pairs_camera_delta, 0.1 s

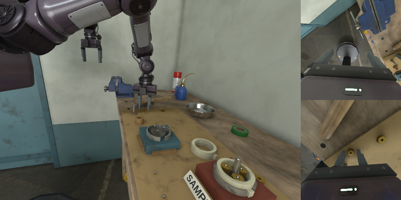R -32 37 701, -6 95 31, 97 13 -21, 36. L -365 -249 844, -6 95 31, 94 16 -30, 110. Base. Camera 291, 6 -95 -31

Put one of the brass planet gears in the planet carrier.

R: position x=-1 y=+4 z=+2 rotation rx=+0.0 ry=+0.0 rz=-0.1 grip=-6 | L: position x=+0 y=+0 z=+0 rotation rx=-0.1 ry=+0.0 rz=+0.0 | base forward=+0 left=+0 turn_left=+0.0
